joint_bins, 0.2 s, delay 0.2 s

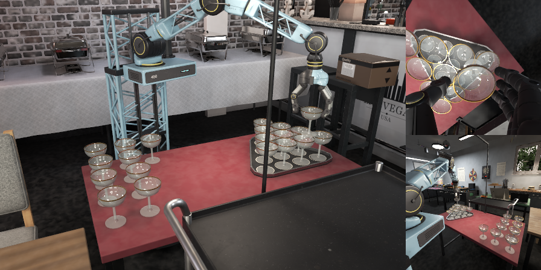R joints -8 58 18 60 -19 62 2, 910 241 228, 4 -1 -100, 91 41 3, 102, tips 0 -63 176, 30 54 178, 0 62 179, -30 54 178. Torso joints 551. Base. Camera 1633 -997 689, -70 61 -39, 66 75 -1

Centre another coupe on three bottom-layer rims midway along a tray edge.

130 121 129 133 129 130 127 171 128 128 128 128 128 128 128 128 128 128 128 128 128 128 128 128
